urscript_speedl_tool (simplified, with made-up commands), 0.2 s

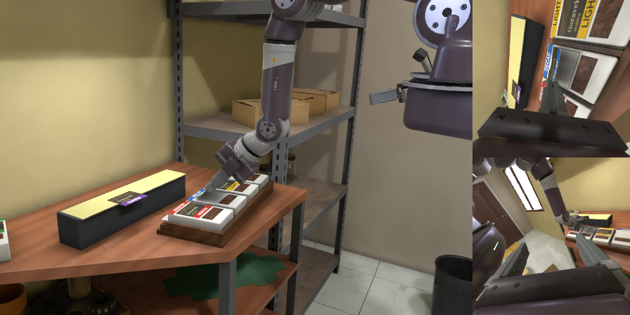R 370 111 946, -90 14 -42, -38 21 90, 94. L -50 341 930, -61 74 26, 70 67 -26, 0. Camera 439, 1 28 96, 100 -3 0

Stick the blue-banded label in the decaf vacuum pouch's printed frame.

right: speedl(in_tool([0.000, -0.001, 0.002, 0.00, 0.00, 0.00]), a=5)
right: rq_move(0)
left: speedl(in_tool([0.003, 0.055, 0.024, -0.24, -0.03, 0.02]), a=5)
left: rq_move(255)
